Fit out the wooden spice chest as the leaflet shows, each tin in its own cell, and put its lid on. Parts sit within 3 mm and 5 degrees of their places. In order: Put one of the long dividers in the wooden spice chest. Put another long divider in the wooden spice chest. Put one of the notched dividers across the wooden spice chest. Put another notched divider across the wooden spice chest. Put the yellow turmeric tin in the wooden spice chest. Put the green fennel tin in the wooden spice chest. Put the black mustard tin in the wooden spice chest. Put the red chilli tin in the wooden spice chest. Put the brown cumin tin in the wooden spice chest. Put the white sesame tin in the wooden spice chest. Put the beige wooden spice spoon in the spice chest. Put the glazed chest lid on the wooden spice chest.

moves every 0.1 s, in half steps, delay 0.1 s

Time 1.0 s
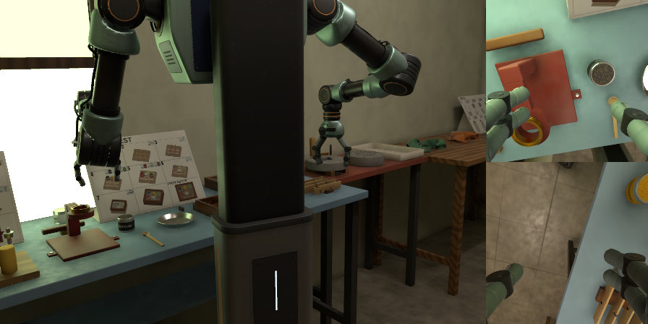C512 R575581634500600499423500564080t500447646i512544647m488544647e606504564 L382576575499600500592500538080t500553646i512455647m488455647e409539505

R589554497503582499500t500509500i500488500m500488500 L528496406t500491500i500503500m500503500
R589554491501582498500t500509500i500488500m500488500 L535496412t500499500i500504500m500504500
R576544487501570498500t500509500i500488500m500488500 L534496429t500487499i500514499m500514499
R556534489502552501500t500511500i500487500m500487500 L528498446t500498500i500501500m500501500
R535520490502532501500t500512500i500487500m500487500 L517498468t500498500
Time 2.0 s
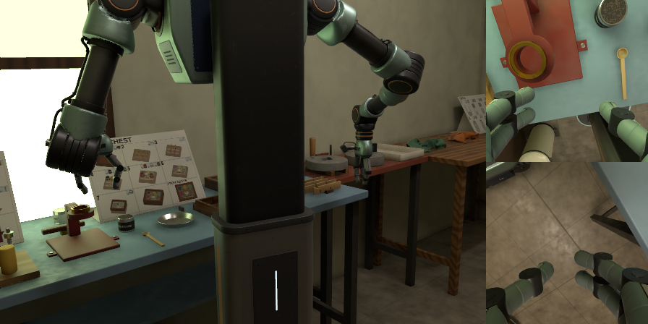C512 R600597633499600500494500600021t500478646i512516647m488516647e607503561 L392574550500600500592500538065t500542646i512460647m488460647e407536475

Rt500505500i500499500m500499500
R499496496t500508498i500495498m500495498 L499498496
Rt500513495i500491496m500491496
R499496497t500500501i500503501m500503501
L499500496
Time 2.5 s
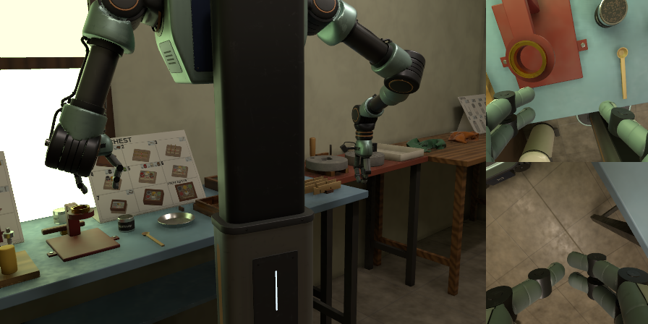C512 R600597632500600500494500600000t500492642i512507643m488507643e608503561 L392574550500600500592500538065t500542646i512459647m488459647e406536474

Ri500507503m500507503
L499498497 B500499501
B499495508
Rt500499500 B498488520
B497480534
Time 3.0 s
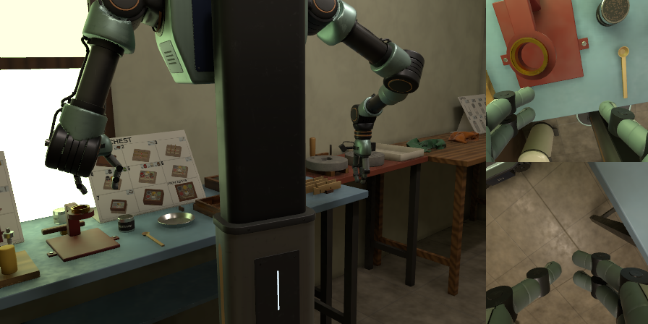C512 R599596634500600500492500600011t500486645i512513647m488513647e608503562 L392574548500600500592500540065t500542646i512459647m488459647e407536474

B496472546
B495466556
B494462564
B494458571
B495456575
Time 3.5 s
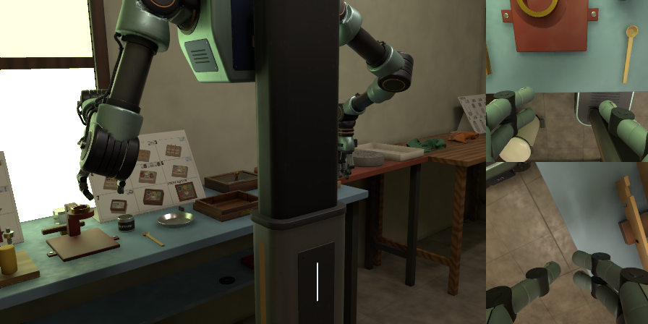C512 R587597658499600500472500596011t500485645i512513647m488513647e610502586 L402574532500600500582500557065t500542646i512459647m488459647e428536463

B495456574
B495457573
B495460567
B495465559
B496471550
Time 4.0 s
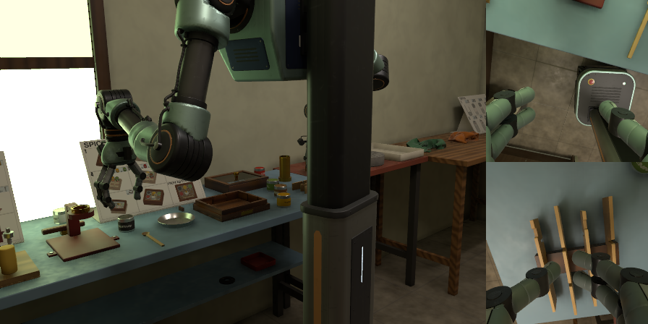C512 R564597686499600500447500585011t500485645i512513647m488513647e604503623 L419574515500600500564500577065t500542646i512459647m488459647e464536454

R497494495501500498500 B497478539
B497485526
B498492513
hold
hold
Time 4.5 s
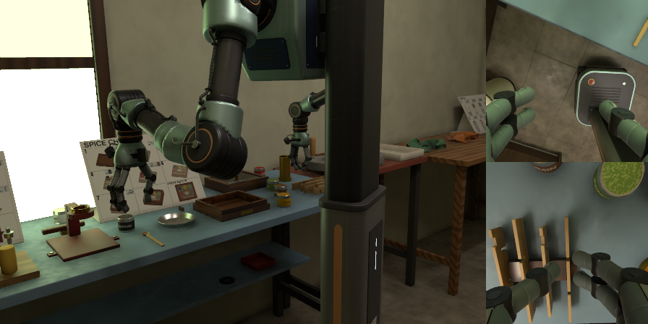C512 R552597694500600500438500579011t500485645i512513647m488513647e598503640 L427574509500600500555500584065t500542646i512459647m488459647e481536454

hold
hold
hold
hold
hold
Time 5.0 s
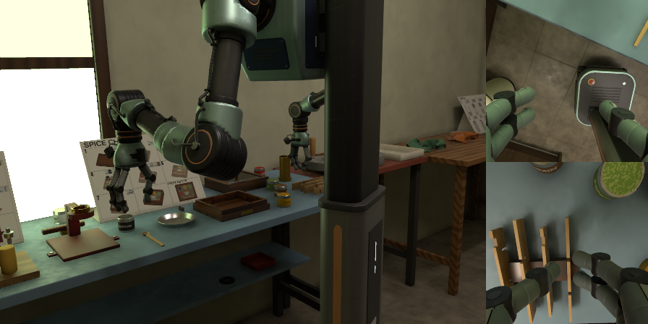C512 R552597694500600500439500579011t500485645i512513647m488513647e598503639 L427574509500600500555500583065t500542646i512459647m488459647e481536454

hold
R519516513
R539536529500502500500
R543546531
R536548526502502501500
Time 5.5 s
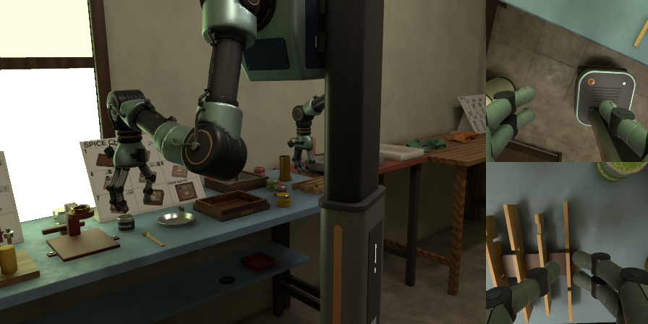C512 R558602698500600500439500579011t500485645i512513647m488513647e596506639 L427574509500600500555500583065t500542646i512459647m488459647e481536454

R520546515
R510542503
R501524496
hold
R501496498500500500500
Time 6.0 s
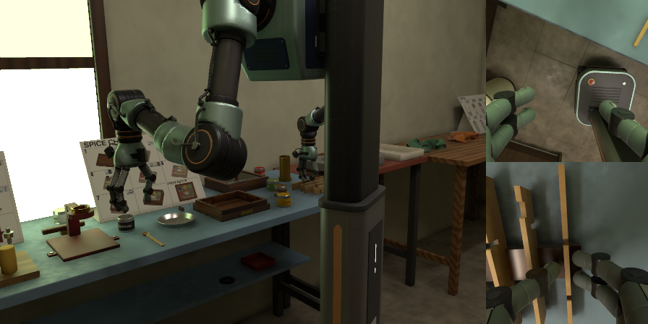C512 R561612701500600500440500580011t500485645i512513647m488513647e588514637 L427574509500600500555500583065t500542646i512459647m488459647e481536454

hold
hold
Rt500504500i500496500m500496500
R501498498t500505500i500495500m500495500
Ri500495500m500495500
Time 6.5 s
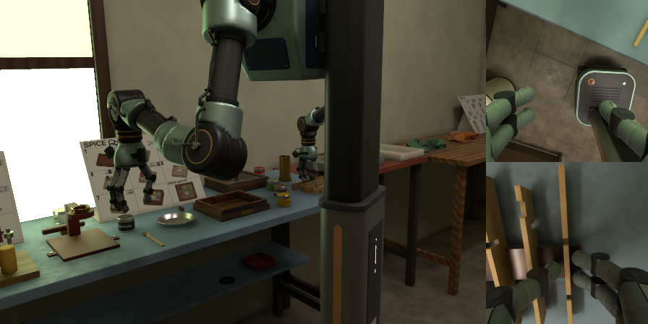C512 R561612701500600500440500580008t500487645i512512647m488512647e588514637 L427574509500600500555500583065t500542646i512459647m488459647e481536454

R501498498t500505500i500495500m500495500
Rt500500501i500495500m500495500
Rt500506497i500495498m500495498
Rt500519490i500486493m500486493
Rt500530480i500478487m500478487
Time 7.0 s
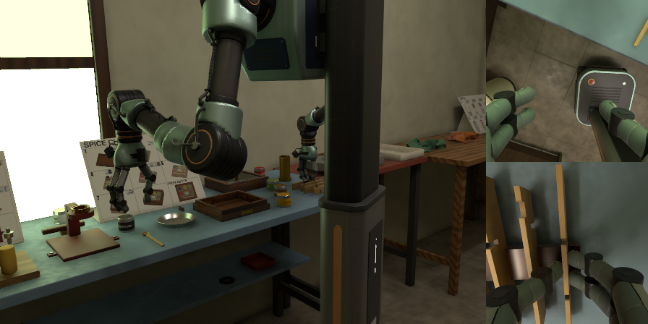C512 R561612701500600500440500580001t500489646i512508647m488508647e588514637 L427574509500600500555500583065t500542646i512459647m488459647e481536454

Rt500531479i500476486m500476486
R501494498t500531479i500475486m500475486
R501486496
R503464499t500530480
R497444495
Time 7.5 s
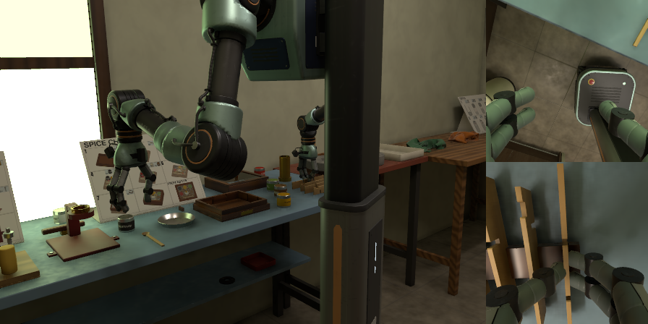C512 R561610701500600500440500580000t500492644i512507646m488507646e589514637 L427574509500600500555500583065t500542646i512459647m488459647e481536454

R477436480
R453440457502500501500
R427462439
R412486427
R403496422501500503500
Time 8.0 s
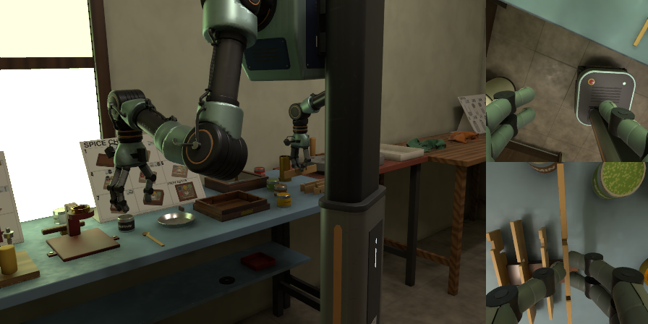C512 R549598691500600501440499580000t500492644i512507646m488507646e598504639 L427574509500600500555500583065t500542646i512459647m488459647e481536454

R406498425
R407498424501500503500
R405498423
R407498424501500503500
R406498421
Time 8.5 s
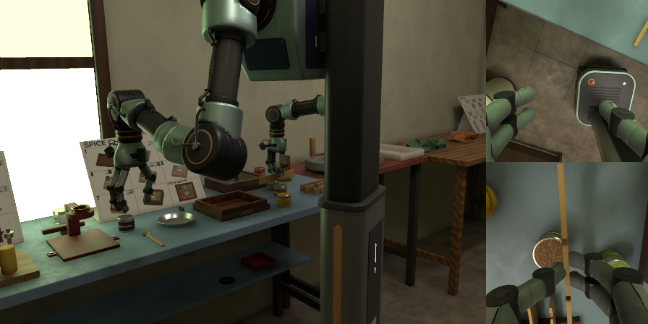C512 R526598673499600503440497580000t500492644i512507646m488507646e591520628 L427574509500600500555500583065t500542646i512459647m488459647e481536454

R407498424502500501500
R407498424504500501500
R407498424
R409498424502500501500
R409500424502500501500
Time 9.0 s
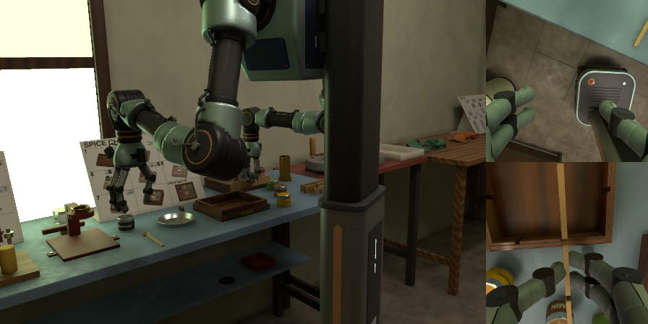C512 R500598652497600505440494580000t500492644i512507646m488507646e569538608 L427574509500600500555500583065t500542646i512459647m488459647e481536454

R415500430501500503500
R432506444501500503500
R457512463502500501500
R481508481
R497502495
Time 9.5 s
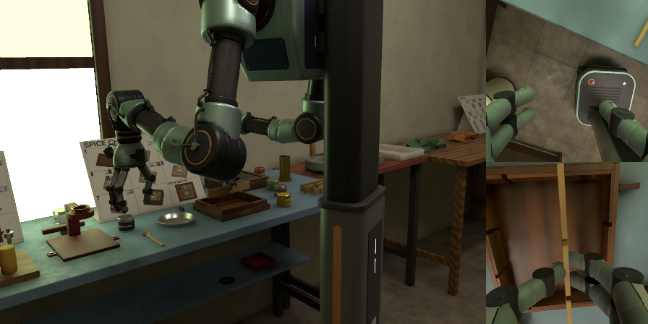C512 R479599636496600506440493580000t500492644i512507646m488507646e549542589 L427574508500600500555500583065t500542646i512459647m488459647e481536454

hold
hold
hold
hold
R502500501
hold
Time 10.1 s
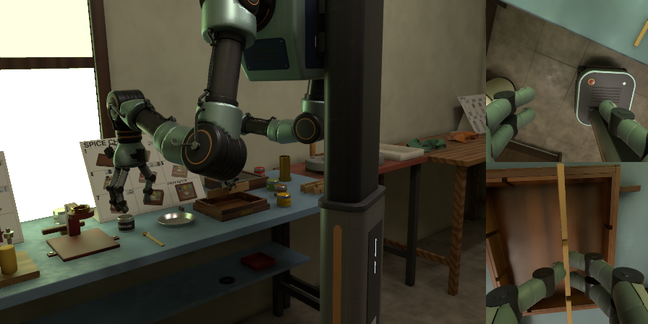C512 R479600636496600506440493580000t500492644i512507646m488507646e548542588 L427574508500600500555500583065t500542646i512459647m488459647e481536454

R501500503
hold
R502498501
hold
R503502499
R501510498499500496500
